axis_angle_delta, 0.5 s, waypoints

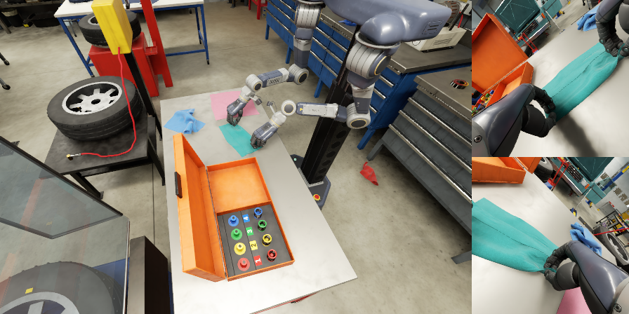R 447 -111 15, 0 0 -100, 98 19 0, 0, tips 16 44 122, 23 57 125, 6 56 124, -10 43 56, -22 41 51. L 376 76 13, 10 2 -99, -97 -21 -10, 5, tips 17 -43 119, 22 -63 123, 6 -62 122, -10 -40 62, -21 -40 56. Base. Camera 670 765 817, -16 -62 -77, -97 26 -1

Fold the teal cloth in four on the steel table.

right position: 0.0 0.0 -0.1; thumb: 0.2 2.0 -0.9; index: -0.2 -1.2 -0.5; middle: -0.1 -1.0 -0.5; ring: 0.0 0.0 0.0; little: 0.0 0.0 0.1
left position: -0.5 -0.1 -0.3; rotation: 0.31 -0.72 0.62 0.1; gripper: 0.6; thumb: 0.0 -0.2 0.2; index: 0.0 0.3 0.0; middle: 0.0 0.3 0.1; ring: 0.0 0.0 0.1; little: 0.0 0.1 0.1
base: 0.0 0.0 0.0
